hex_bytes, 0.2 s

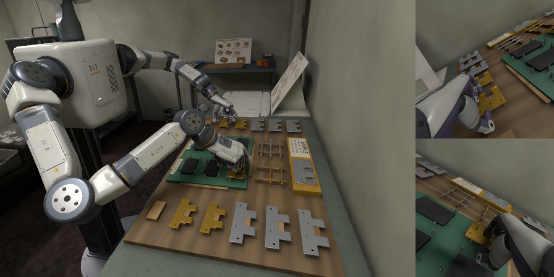R 56 415 614, 9 97 24, 98 -4 -19, 13, tips 17 27 107, 17 67 108, 6 43 69, -10 41 61, -22 39 55. L 55 427 994, 1 97 -26, -95 9 29, 27, tips 16 -18 108, 16 -76 109, 6 -43 71, -10 -40 63, -21 -39 57. Base. Camera 1296, -3 45 89, 100 6 0

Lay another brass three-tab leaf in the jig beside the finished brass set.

7F47E3735800800800DD880080080080080080080080281D8008167EE8057F48188A47DC6DD800800800E1180C7C47E780F82A7EF7FE8007F07FF7F47F07FB7F27EF800800800
